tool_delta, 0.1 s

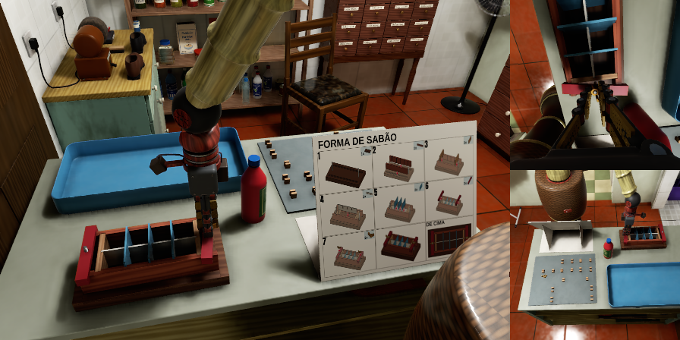R -92 571 549, 0 100 0, -14 0 99, 14. Base. Camera 678, 1 61 79, 100 -1 0

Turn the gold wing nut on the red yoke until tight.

R501501501499500501486 B500500500
